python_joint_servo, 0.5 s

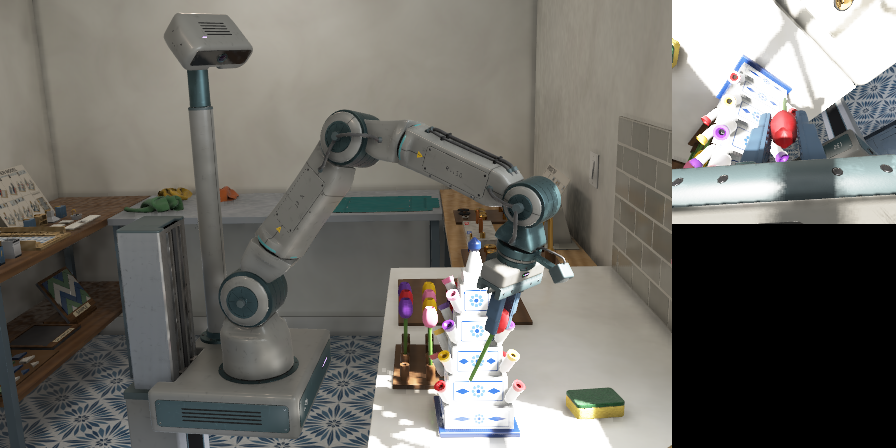R joints 6 31 -24 82 16 86 9, 534 -165 1170, -20 18 -96, -64 -76 -1, 24. Torso joints 609. Base. Camera 477 -1297 1608, -18 96 -23, 98 17 -4
arm.servo_j([0.101, 0.536, -0.414, 1.424, 0.273, 1.500, 0.150])
arm.gripper.move(0.024)
torso.move(0.609)
base.move(0.000, 0.000, 0.000)

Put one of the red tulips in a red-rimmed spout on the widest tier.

arm.servo_j([0.164, 0.879, -0.328, 0.861, 0.367, 1.796, 0.221])
arm.gripper.move(0.022)
